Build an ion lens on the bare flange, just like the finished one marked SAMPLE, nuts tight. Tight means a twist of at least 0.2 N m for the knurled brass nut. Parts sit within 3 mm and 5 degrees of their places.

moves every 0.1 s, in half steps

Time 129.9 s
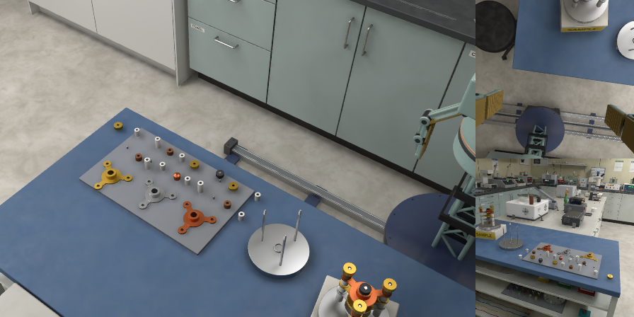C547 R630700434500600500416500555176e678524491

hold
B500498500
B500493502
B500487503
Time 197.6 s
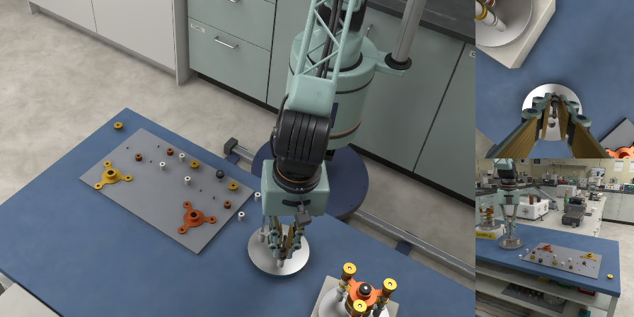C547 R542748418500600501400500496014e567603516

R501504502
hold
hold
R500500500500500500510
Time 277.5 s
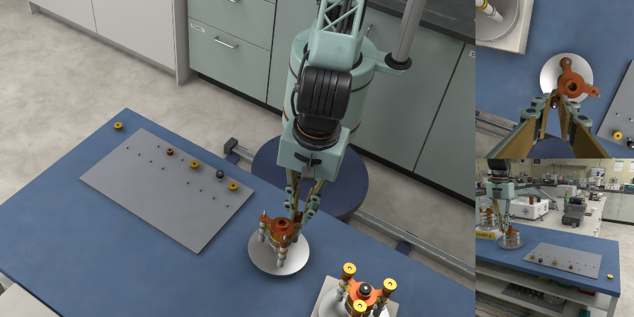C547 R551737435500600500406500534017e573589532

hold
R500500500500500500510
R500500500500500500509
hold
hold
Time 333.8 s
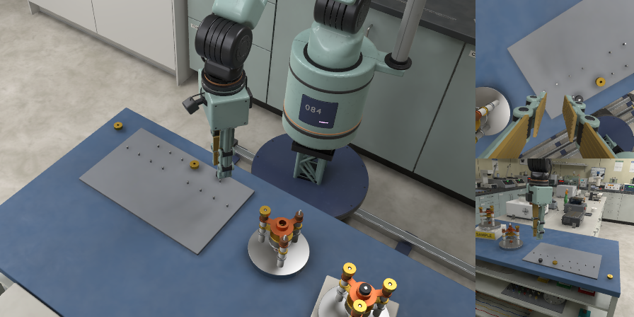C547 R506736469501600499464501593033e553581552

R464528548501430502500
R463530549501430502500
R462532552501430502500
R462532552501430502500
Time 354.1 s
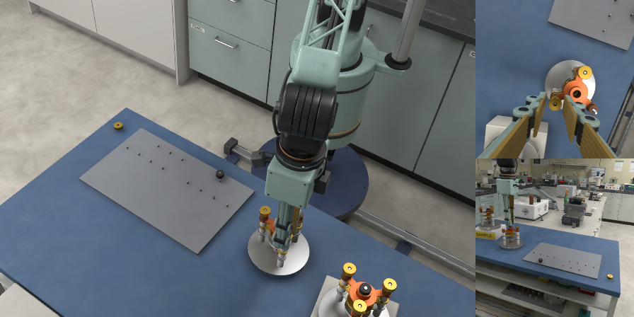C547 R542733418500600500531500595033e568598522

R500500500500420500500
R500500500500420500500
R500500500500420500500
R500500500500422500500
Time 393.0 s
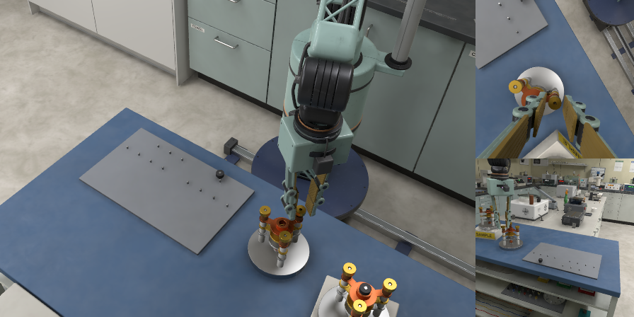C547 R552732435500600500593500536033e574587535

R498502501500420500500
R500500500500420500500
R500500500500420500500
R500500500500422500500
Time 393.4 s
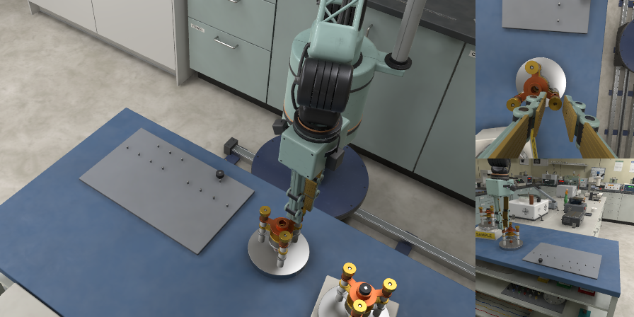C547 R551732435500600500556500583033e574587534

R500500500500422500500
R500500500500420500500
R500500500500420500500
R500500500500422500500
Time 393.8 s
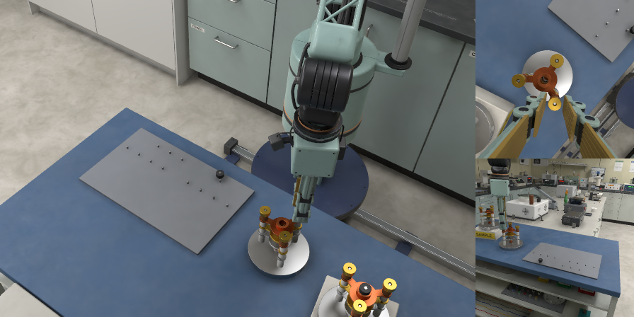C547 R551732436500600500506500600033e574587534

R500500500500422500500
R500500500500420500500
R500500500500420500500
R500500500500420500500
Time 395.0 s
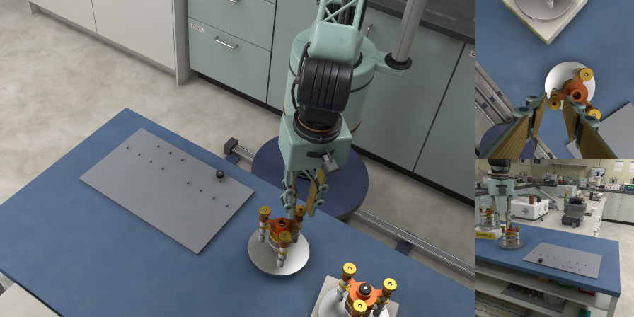C547 R551732435500600500404500473033e574587534

R500500500500420500500
R500500500500420500500
R500500500500420500500
R500500500500422500500
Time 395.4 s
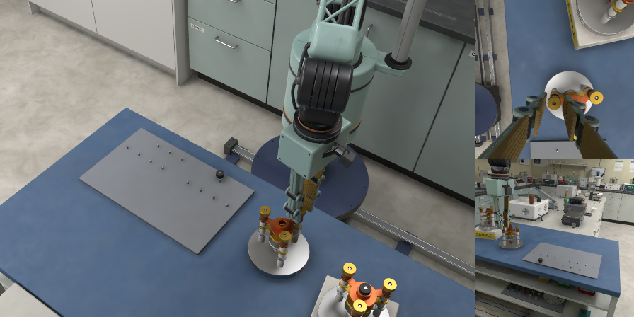C547 R551732435500600500432500427033e574587534

R500500500498422501500
R500500500498420501500
R500500500500420500500
R500500500500422500500
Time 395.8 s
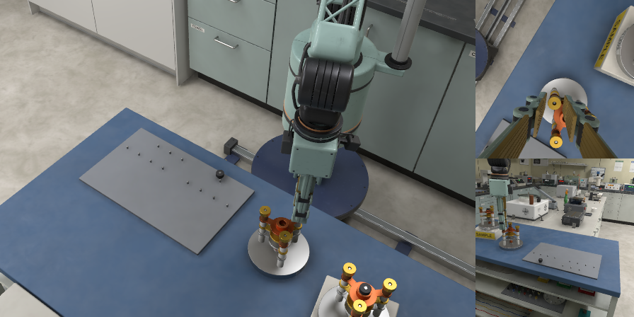C547 R551732435500600500493500400033e574587535

R500500500500422500500
R500500500500420500500
R500500500500420500500
R500500500500420500500
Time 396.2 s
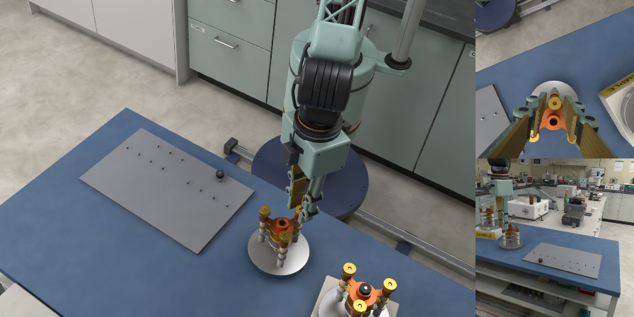C547 R551732435500600500552500414033e574587535

R500500500500420500500
R500500500500422500467
R500500500500464500500
R500500500500528500500
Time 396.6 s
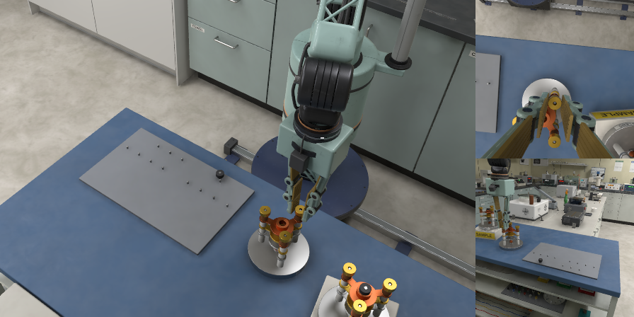C547 R551732435500600500579500439024e574587535

R500500500500570500500
R500500500500582500500
R500500500500582500500
R500500500500580500500
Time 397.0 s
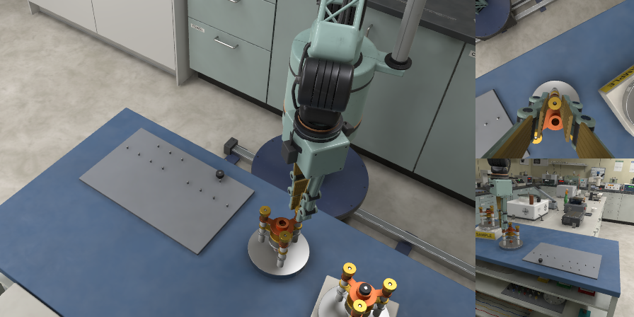C547 R551732435500600500537500407024e574587535

R500500500500580500500
R500500500500580500500
R500500500500580500500
R500500500500578500500
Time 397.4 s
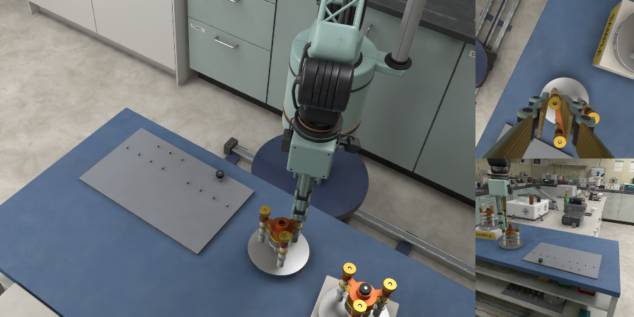C547 R551732436500600500470500405024e574587535

R500500500500580500500
R499500498500580500500
R499502498500580500500
R499502498500578500500
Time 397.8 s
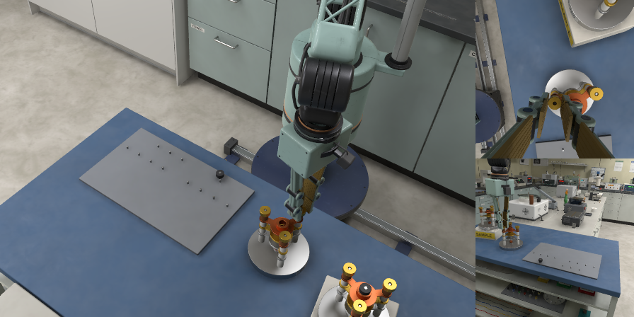C547 R551732436500600500425500433024e574587534

R499502498500578500500
R499502498500580500500
R499502498500580500500
R499502498500580500500
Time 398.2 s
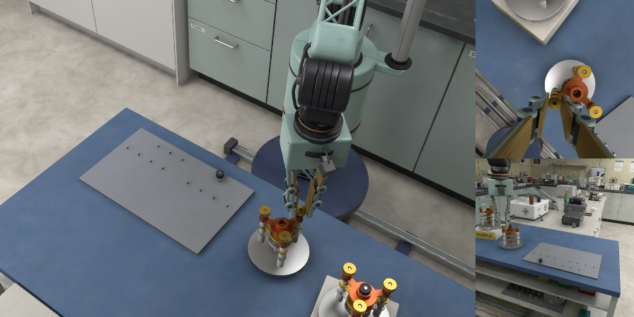C547 R552732436500600500400500496024e574587534

R499502498500580500500
R499502498500578500500
R499502498500578500500
R499502498498580501500
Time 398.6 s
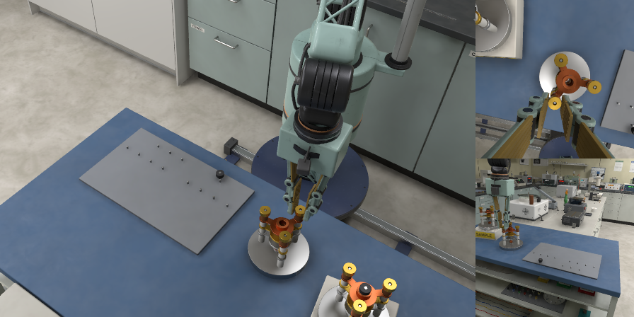C547 R552732436500600501412500547024e574587534

R499502498498580501500
R499502498500580500500
R499502498502580499500
R497502500500580500500
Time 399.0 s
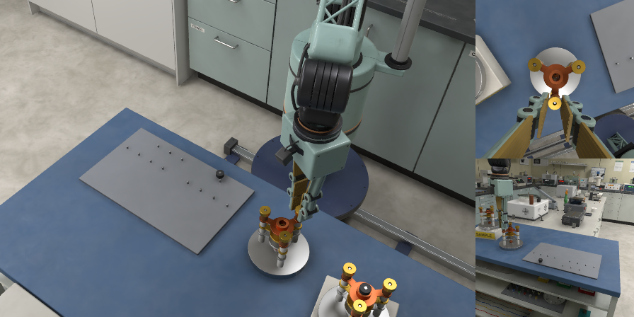C547 R552732436501600501455500589024e574588534

R497502500498580501500
R497502500498580501500
R497502500500580500500
R497502500500578500500
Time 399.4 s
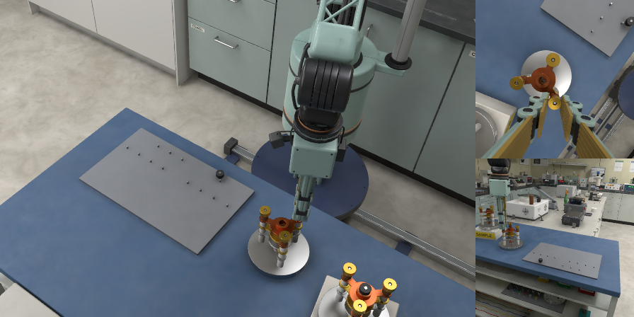C547 R552732436500600500514500599024e574587534

R497502500500580500500
R497502500500580500500
R497502500500580500500
R497502500500578500500
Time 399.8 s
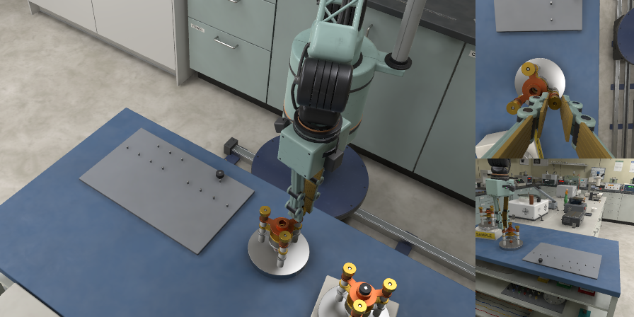C547 R552732435501600500574500568024e574587534

R497502500500578500500
R498502501500580500500
R498502501500580500500
R498502501500570500500
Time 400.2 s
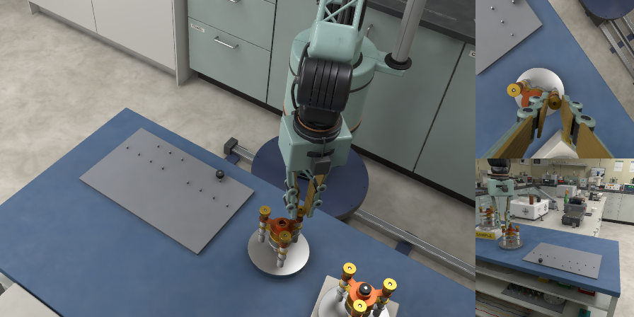C547 R552733435500600499599500514024e574587535

R498502501501538502500
R498502501503512500500
hold
hold
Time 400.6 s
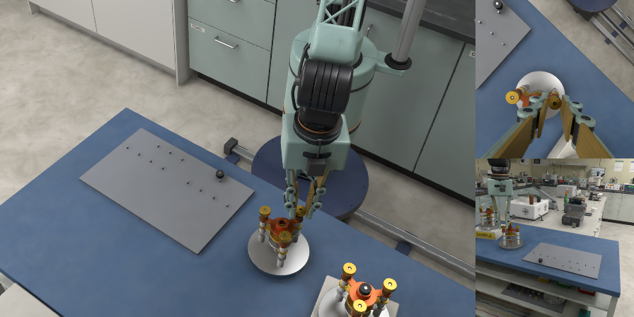C547 R552733435500600501600500503024e574588534

R500500500500500500500
hold
hold
hold
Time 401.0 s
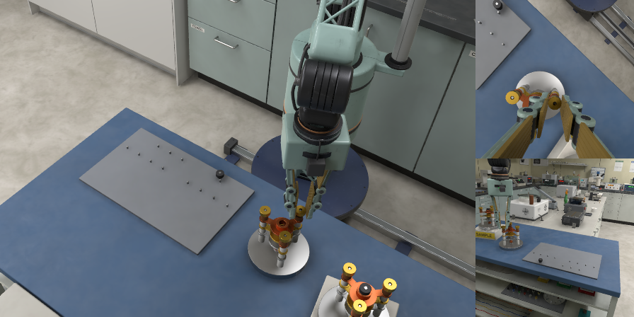C547 R552733435500600501600500502024e574588534

R498500501497466500510
R498502501497436500509
R498502501500424500500
R499500498501422502500
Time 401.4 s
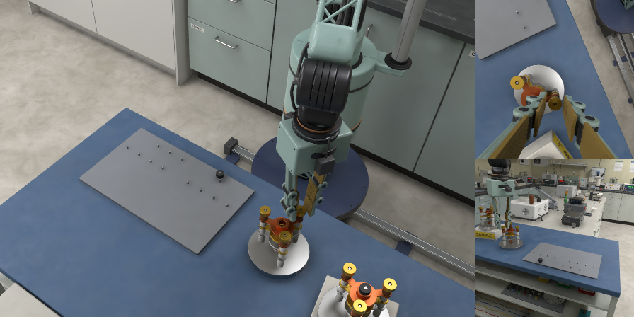C547 R551733436501600500592500540033e574587534

R500498500500422500500
R500500500500420500500
R500500500500420500500
R500500500500422500500
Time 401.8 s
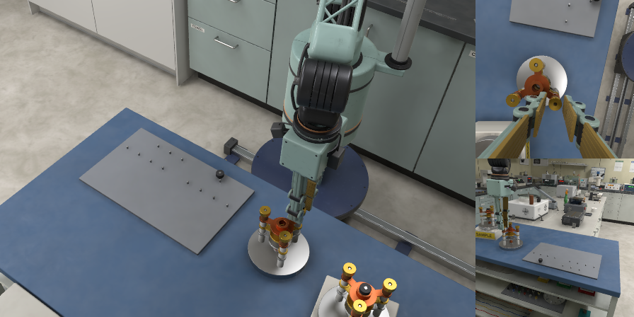C547 R551733435500600500546500589033e574587534

R500500500500420500500
R500500500500420500500
R500500500500420500500
R500500500500422500500
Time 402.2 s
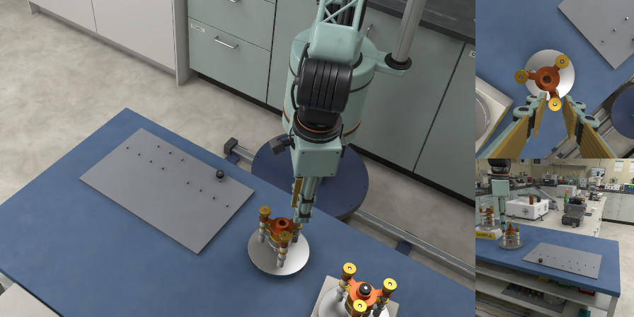C547 R551733435500600500494500600033e574587534

R500500500500422500500
R500500500500420500500
R500500500500420500500
R500500500500422500500
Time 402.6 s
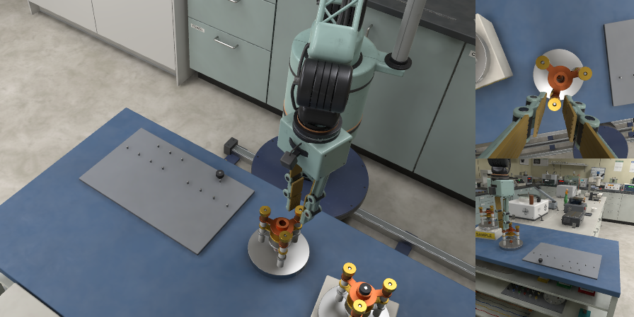C547 R551733435500600500432500573033e574587534

R500500500500422500500
R500498500500420500500
R500500500500420500500
R500500500500420500500
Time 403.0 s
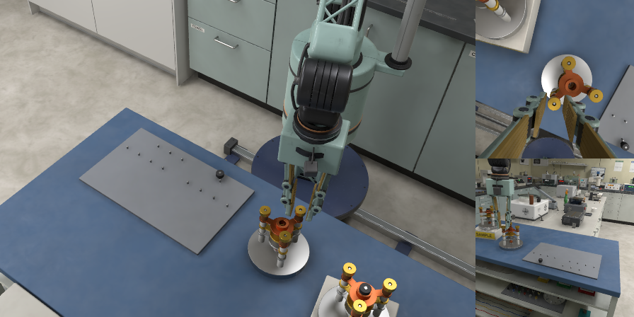C547 R551732435500600500404500529033e574587534

R500500500500422500500
R500500500500422500500
R500500500500420500500
R500500500500420500500
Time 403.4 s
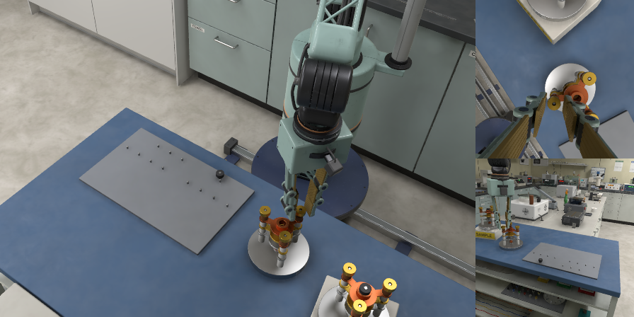C547 R551733435500600500408500461033e574588534

R500500500500422500500
R500500500498422501500
R500500500498420501500
R501498502500420500500
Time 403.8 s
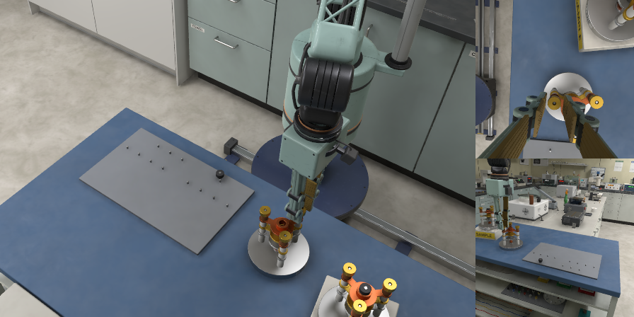C547 R551732435500600500446499416033e574587534

R500500500500420500500
R500500500500420500500
R500500500500422500500
R500500500500422500500
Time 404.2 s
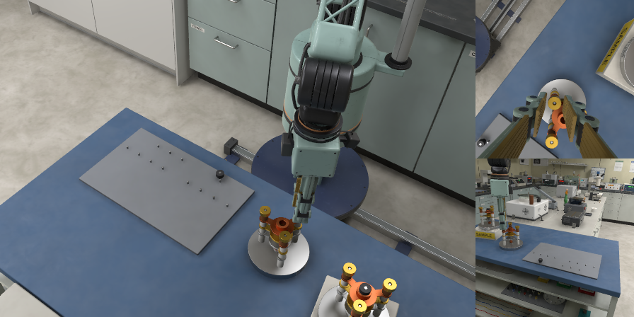C547 R551732435500600500504500400033e574587534

R500500500500420500500
R500498500500420500500
R500500500500420500500
R500500500500422500500
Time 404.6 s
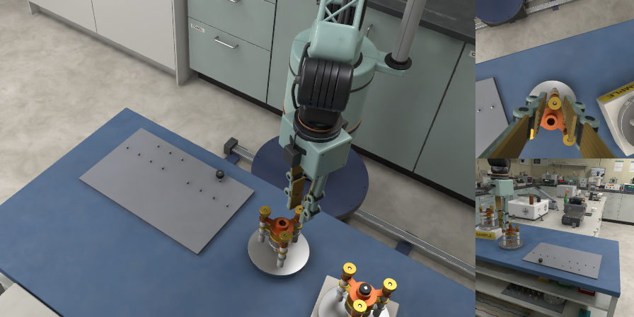C547 R551732435500600500561500421033e574587535

R500500500500422500500
R500500500500452500467
R500500500500514500500
R500500500500562500500
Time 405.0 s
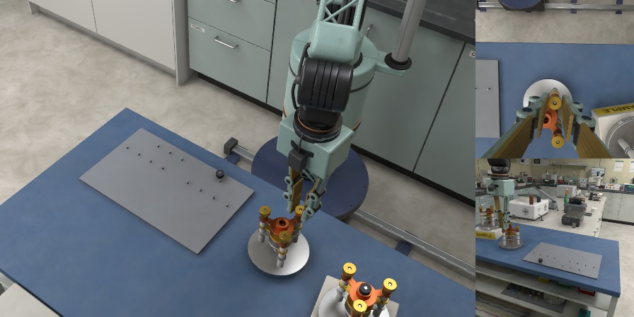C547 R551732435500600500576500435025e574587534

R498500501500580500500
R498500501500582500500
R500500500500580500500
R500500500500580500500
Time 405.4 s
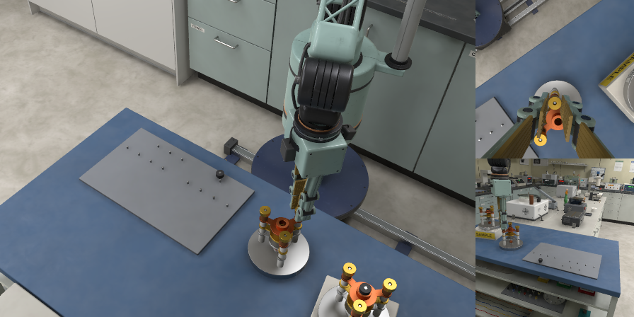C547 R551732436500600500525500403024e574587534

R500500500500580500500
R500500500500580500500
R500500500500578500500
R499500498500580500500
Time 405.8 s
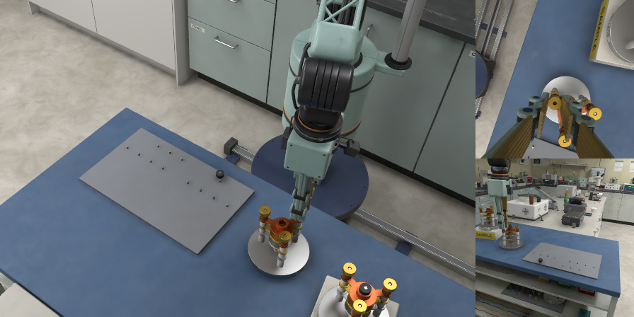C547 R551732436500600500465500406024e574587534

R499500498500580500500
R499500498500578500500
R499500498500578500500
R499500498500580500500
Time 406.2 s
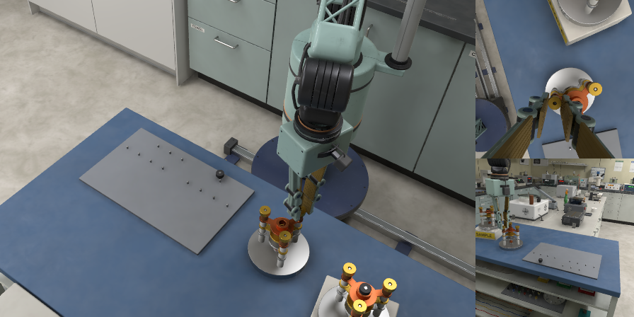C547 R551732436500600500418500443024e574587534

R499500498500580500500
R499500498500580500500
R499500498500580500500
R499500498500578500500
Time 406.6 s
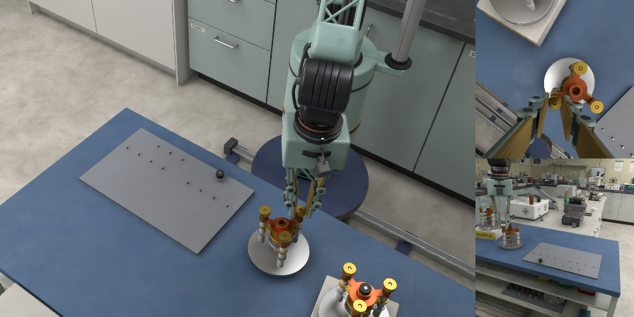C547 R552732436500600500400500508024e574587534

R497500500500578500500
R497500500500580500500
R497500500500580500500
R497500500500578500500
